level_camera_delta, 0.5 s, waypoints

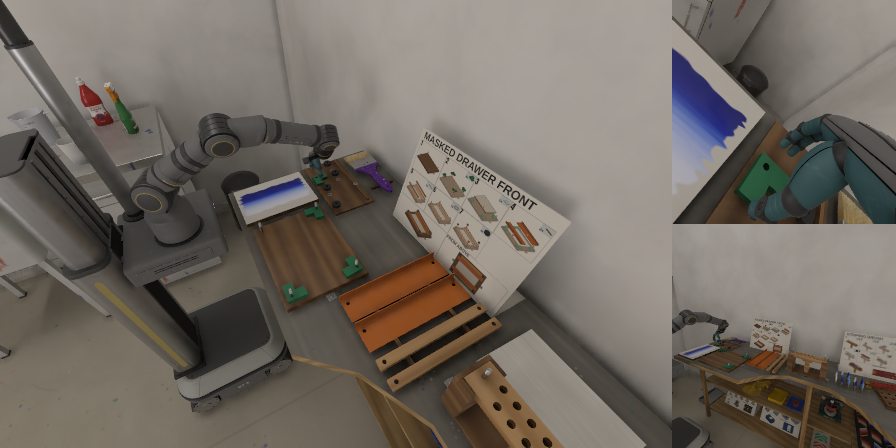R -104 651 923, 0 100 -1, -41 0 91, 62, tips 13 2 104, 18 77 105, 3 77 105. Base. Camera 703, -4 71 71, 100 5 0

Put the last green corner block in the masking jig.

R500533500500500500501t500500500i500500500m500501500
